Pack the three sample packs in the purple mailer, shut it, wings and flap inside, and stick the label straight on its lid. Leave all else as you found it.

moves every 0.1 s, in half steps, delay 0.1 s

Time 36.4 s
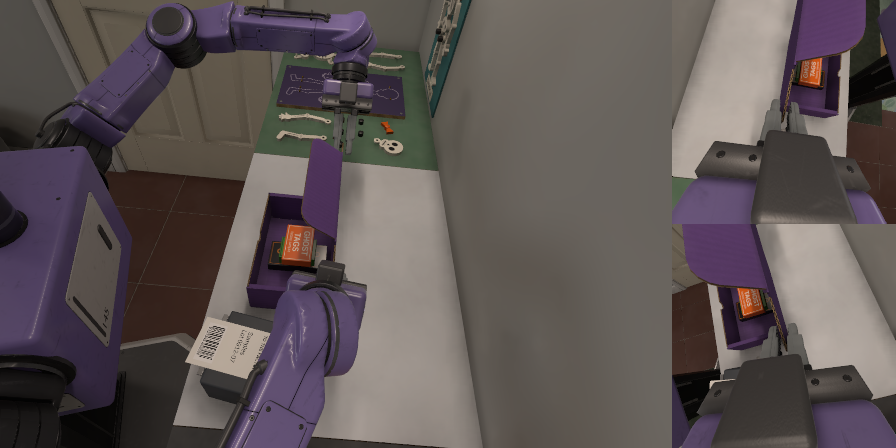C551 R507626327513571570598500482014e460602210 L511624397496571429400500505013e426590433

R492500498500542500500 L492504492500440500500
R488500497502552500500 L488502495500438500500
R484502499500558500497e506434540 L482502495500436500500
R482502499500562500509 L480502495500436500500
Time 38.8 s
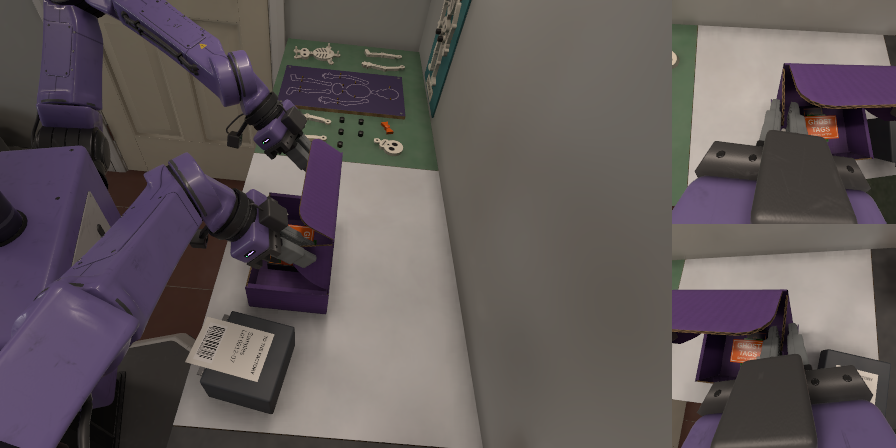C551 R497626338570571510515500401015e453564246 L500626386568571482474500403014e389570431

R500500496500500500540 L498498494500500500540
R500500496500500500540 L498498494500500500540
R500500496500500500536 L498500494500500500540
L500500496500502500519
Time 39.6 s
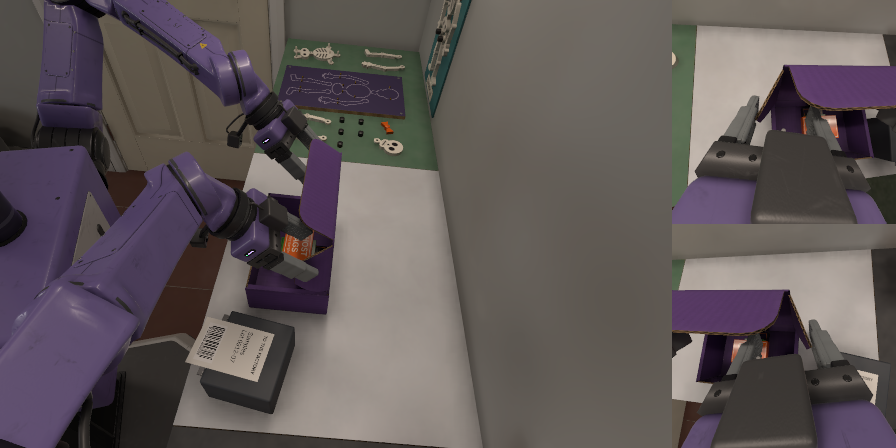C551 R497626338570571510515500401068e453564246 L500626386568571481473500404068e389570431

R466464458504502502500e501504488 L470460532498496502500e476586579
R474448432512514509500e500514458 L483444557491486510500e492592582
R495442412523528519500e513532441 L510438579485472521500e521574561
R524446397531542528500e513540437 L541440590478460533500e554548533
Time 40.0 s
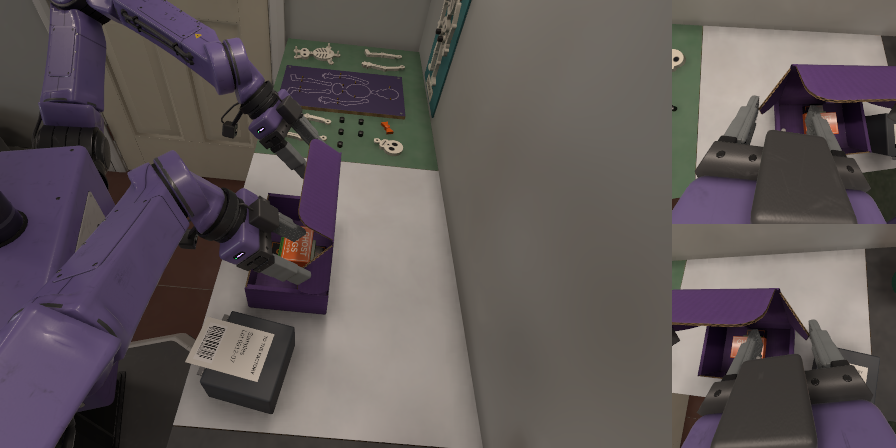C551 R494622334569571511514502401068e452565240 L497622390568571482475499403068e386577438

R544452394536548534500e511538445 L561448587474452541500e578526510
R553462411538552536500e510524472 L565460566470448542500e587502487
R552472437538554538500 L556472537468448542500e590482467
R547486479538554540500 L544488496468448542500e587470451
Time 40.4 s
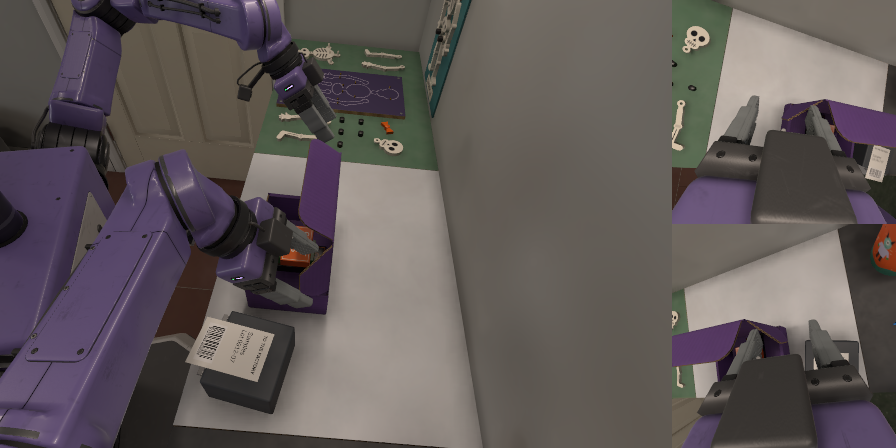C551 R499614320560580510490519402068e452574226 L505613404557581486499484401068e396580440

R543500514536554542500 L536500460470448542500e585470443
R541512552536554542500 L530514430470448542500
R536524576534552542500 L525524413470450542500
R526540580528544536500 L515540415474458535500
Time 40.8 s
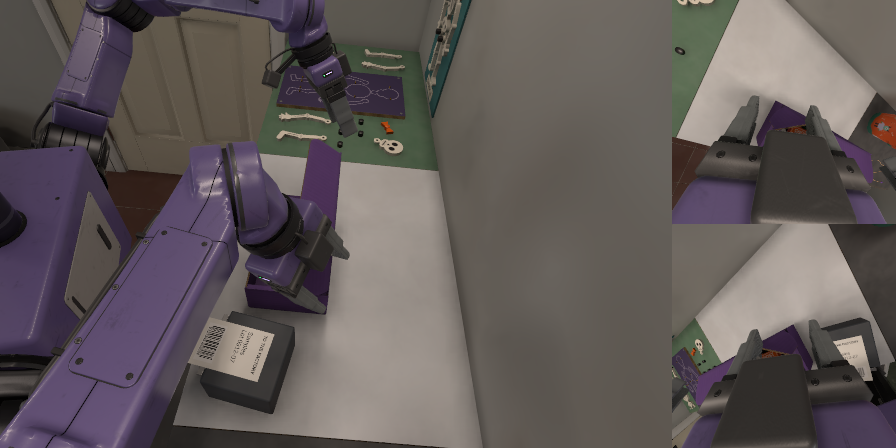C551 R505612318546588511462531413068e454573228 L511612403543589486527472408068e408574430

R514552571520532529500 L504550426478468527500
R497546558513520517500 L487546439487480517500
R481532551508510508500 L473530446
R475516551 L469514446
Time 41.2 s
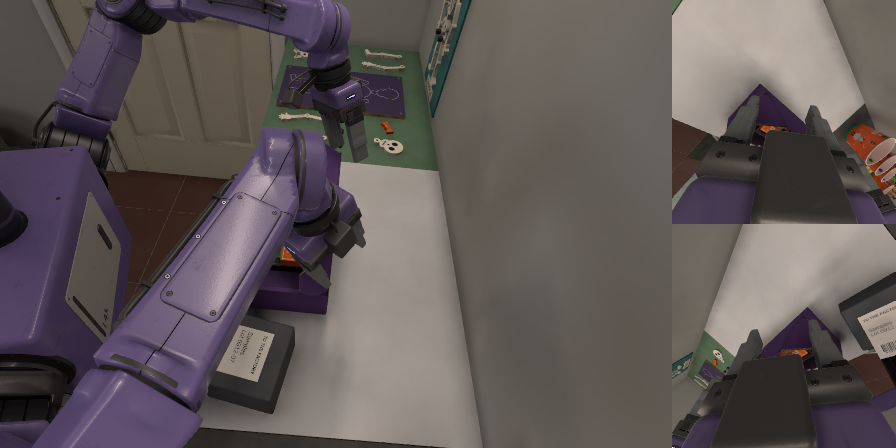C551 R509619331531594515437532429068e459571240 L513619390529594481553468421068e416571422

R475508549 L467506444
R470510538502500500500 L464510454
R463518526 L460516470e478510529
R455524514 L455524485e472516541
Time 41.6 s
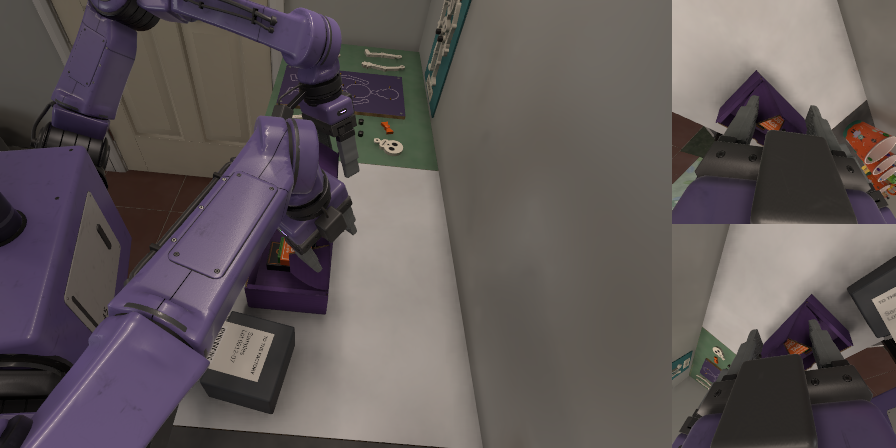C551 R506621339530594515435532431068e459569246 L508621383528594481555468423069e414569420

R452528507 L452528493e469520546
R452532503 L452532495
R454536501 L454534497
R456540500e506496536 L454538497
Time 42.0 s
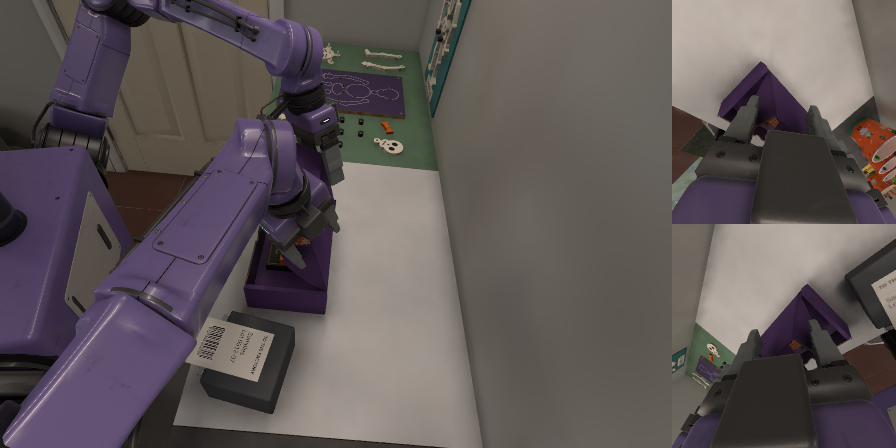C551 R500624341530594516435532431068e458567247 L503624382528594481555468422069e409569424

R456542498 L456540498
R458542498 L458540498
R462540498 L462540498500500500497
R472532496 L472530498500500500509
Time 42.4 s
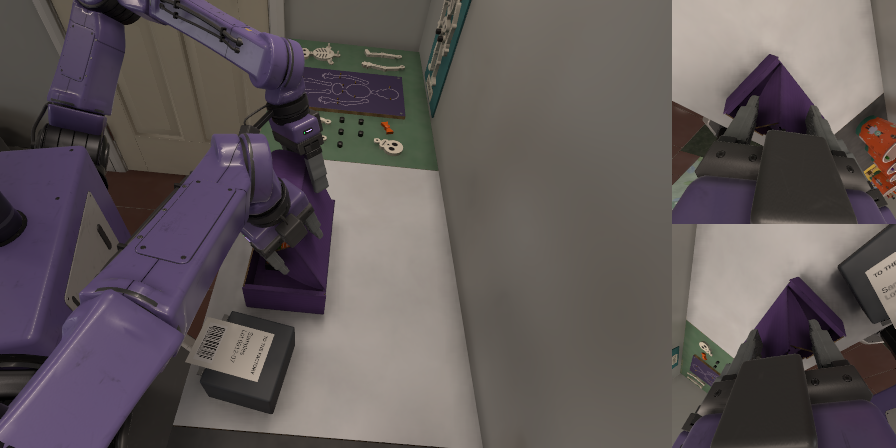C551 R493629342530594516435533431069e457567247 L496629382528594480554468423069e404570427

hold
R492510496
hold
hold
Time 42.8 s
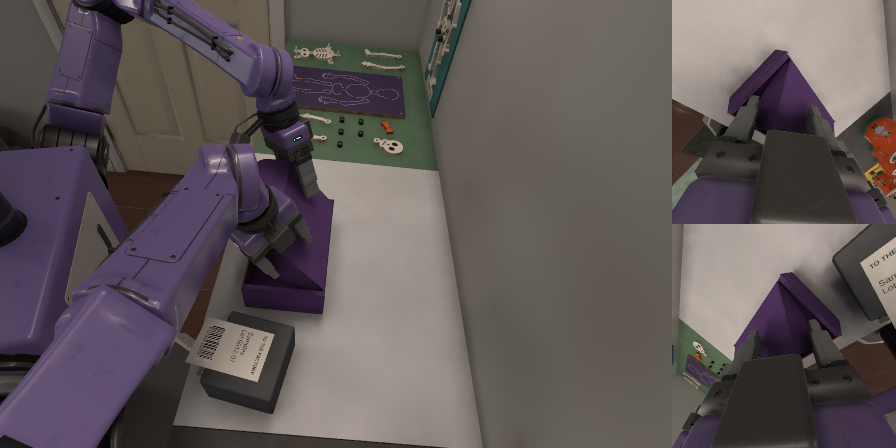C551 R489633342530594516435533431069e456566247 L492634382528594480554467423068e402570429

hold
L498500496
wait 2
R482512493498500502500 L480510499502498502500
R464524490494500506500e509496547 L464522504508498504500e486526533
R453538479481500515500e515498559 L453536515519498513500e496522528
